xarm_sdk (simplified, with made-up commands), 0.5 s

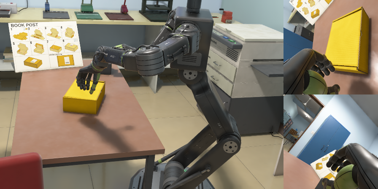R 431 -317 124, 78 24 -57, 55 17 82, 25, tips 15 27 124, 21 67 125, 4 66 125, -12 67 122, -28 69 109. L 449 235 143, 14 11 -98, -66 76 -1, 30, tips 15 -25 124, 21 -70 125, 4 -69 125, -12 -69 122, -27 -71 109. Base. Camera 102 1620 762, 7 -91 -40, -99 -11 8
right.set_servo_cartesian([431.3, -316.8, 124.1, 124.9, 0.0, 106.9])
right.set_gripper_position(220)
right.move_thumb(14.8, 26.7, 124.2)
right.move_index(20.6, 66.8, 125.3)
right.move_middle(4.3, 66.4, 125.2)
right.move_ring(-12.4, 66.8, 121.5)
right.move_little(-27.7, 68.9, 109.0)
left.set_servo_cartesian([448.7, 234.6, 143.2, -179.4, 10.0, -139.0])
left.set_gripper_position(262)
left.move_thumb(14.7, -24.8, 124.1)
left.move_index(21.2, -69.6, 125.2)
left.move_middle(3.8, -69.1, 125.2)
left.move_ring(-12.4, -69.5, 121.7)
left.move_little(-27.0, -71.4, 109.4)
base.move(0.0, 0.0, 0.0)

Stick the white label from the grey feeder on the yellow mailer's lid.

right.set_servo_cartesian([430.8, -319.6, 123.2, 124.9, -0.1, 106.9])
right.move_thumb(14.6, 26.3, 124.2)
right.move_index(20.6, 66.7, 125.3)
right.move_ring(-12.4, 67.4, 121.6)
right.move_little(-27.5, 68.6, 109.0)
left.set_servo_cartesian([448.6, 231.4, 144.4, -179.8, 10.4, -139.0])
left.set_gripper_position(259)
left.move_thumb(14.8, -24.6, 124.1)
left.move_index(21.1, -68.8, 125.1)
left.move_middle(3.8, -69.1, 125.1)
left.move_ring(-12.3, -69.5, 121.7)
left.move_little(-27.2, -70.7, 109.4)
base.move(1.6, -28.8, -8.7)
